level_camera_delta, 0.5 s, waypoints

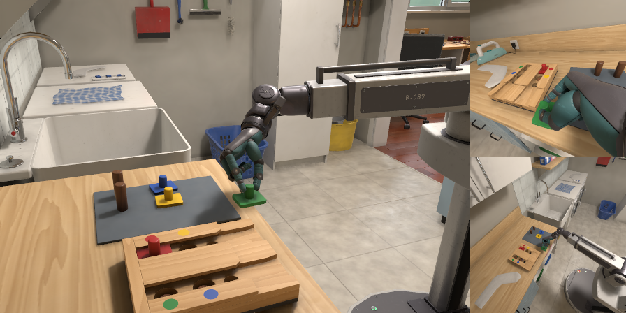R 30 373 758, 27 70 -66, -93 0 -38, 0, tips 15 33 121, 16 62 122, 7 33 70, -7 29 65, -17 31 57. Base. Camera 1339, 0 38 93, 100 0 0

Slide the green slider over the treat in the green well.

R574513314498504501501t502514495i502488497m500500500r499500498l500500501 B500500500
